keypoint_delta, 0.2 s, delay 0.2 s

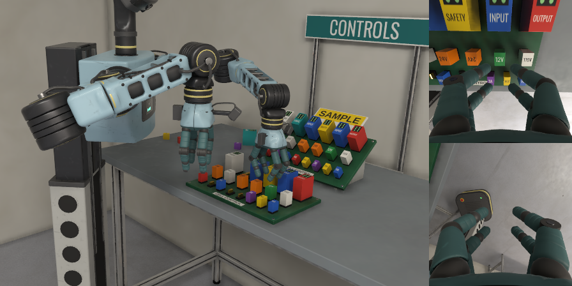R -30 319 926, 0 100 0, -16 0 -99, 36, tips 18 -26 131, 19 26 131, -19 26 131, -19 -26 131. L 164 441 1200, -1 100 0, 69 1 -73, 29, tips 19 22 131, 19 -23 131, -19 -21 131, -19 21 131. Base. Camera 541, 1 28 96, 100 -2 0

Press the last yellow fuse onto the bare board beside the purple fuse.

R501500500498500496500500505i500500500m500500500r500500500 L500498499503501498497500505t500500500i500500500m500499500r500501500 B500500500
